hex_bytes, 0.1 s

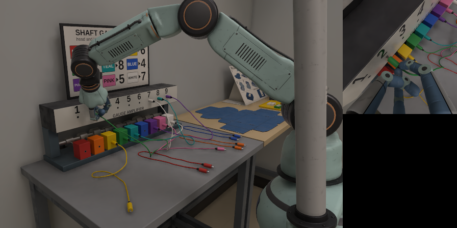R -265 267 925, -5 81 58, 84 35 -42, 14, tips 0 28 101, 9 1 143, -8 0 143. Base. Camera 1295, 0 27 96, 100 -1 0

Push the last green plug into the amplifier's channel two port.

8017D1803800800800FFF800800800800800800800800800800800800
